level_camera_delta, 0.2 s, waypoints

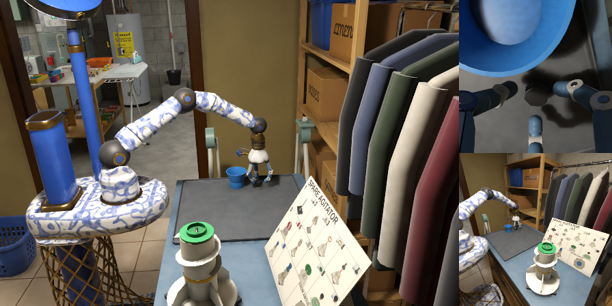R 100 761 1473, 0 100 -1, 78 0 63, 48, tips 0 -32 147, 28 16 147, -28 16 147. Base. Camera 803, -2 39 92, 100 4 0

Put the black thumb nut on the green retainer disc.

R500509500501500499490t500505500i496499500m504498500 B500500500
